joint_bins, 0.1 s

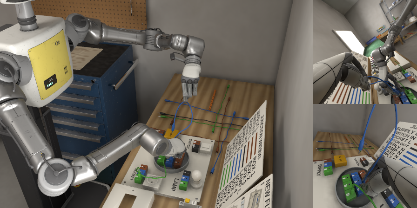R joints 44 32 -57 97 62 -51 21, 608 18 61, -25 26 -93, 68 73 3, 0, tips 17 39 134, 18 59 136, 7 49 68, -11 47 60. L joints 52 50 -36 106 97 -58 -25, 649 91 293, 7 -34 -94, -20 92 -35, 0, tips 19 -46 123, 19 -59 125, 7 -48 68, -11 -46 60. Torso joints 795. Base. Camera 912 -895 966, -30 77 -56, 94 35 -3

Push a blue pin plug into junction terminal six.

128 128 128 128 128 128 128 1 128 128 128 128 128 128 128 128 128 128 128 128 128 128 128 128 128 128 128 0 128 128 128 128 128 128 128 128 128 128 128 128 128 128 128 128
